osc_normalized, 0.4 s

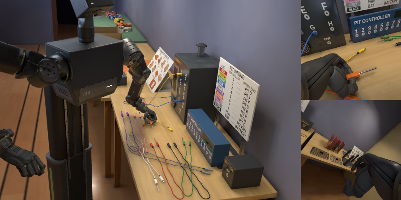R 298 -401 345, 31 14 -94, 85 40 34, 13, tips 14 22 91, 14 58 91, 6 37 62, -9 34 56, -18 33 50. L -64 568 14, 44 -24 -87, -48 -88 0, 3, tips 14 -26 91, 16 -45 93, 5 -38 53, -8 -36 48, -18 -35 43. Base. Camera 1070 -787 994, -59 69 -42, 74 67 5

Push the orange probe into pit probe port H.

[0.000, 0.000, 0.000, 0.000, 0.000, 0.000, 0.67, 0.000, 0.000, 0.000, 0.000, 0.000, 0.000, 0.000, 0.000, 0.000, 0.000, 0.000, 0.000, 0.000, 0.000, 0.000, -0.003, 0.005, 0.021, 0.001, -0.002, 0.028, 1.00, 0.000, 0.000, 0.000, 0.000, 0.000, 0.000, 0.000, 0.000, 0.000, 0.000, 0.000, 0.000, 0.000, 0.000, 0.000, 0.000, 0.000, 0.000]
